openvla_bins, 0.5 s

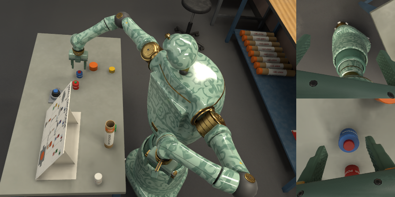R -439 -201 1852, -15 65 75, 99 7 15, 64. L 39 299 1185, -14 64 75, -78 -55 32, 110. Base. Camera 1409, 15 -64 -76

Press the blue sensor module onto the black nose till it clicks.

124 157 153 128 127 129 55 128 128 128 128 128 128 255 128 128 128
